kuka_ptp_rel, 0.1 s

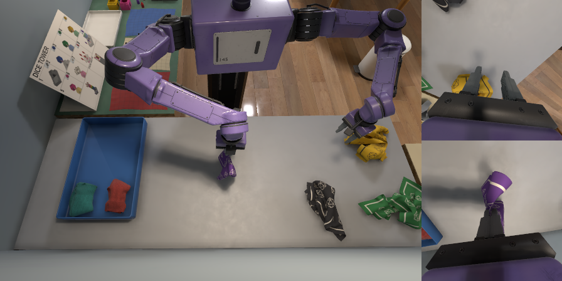R joints 115 28 65 104 -46 -88 101, 465 -71 998, 0 0 -100, 12 99 0, 4. L joints 126 91 46 117 56 99 -72, 408 415 932, 0 0 -100, -92 -38 0, 45. Torso joints 775. Base. Camera 766 -151 1757, -42 2 -91, 8 100 -1

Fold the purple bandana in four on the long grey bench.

R: PTP_REL {A1 -3.12, A2 0.88, A3 3.39, A4 0.02, A5 -1.20, A6 -3.09, A7 1.98}
R: GRIP(5.7)
L: PTP_REL {A1 -0.04, A2 0.07, A3 -0.04, A4 -0.01, A5 -0.02, A6 -0.10, A7 -0.01}
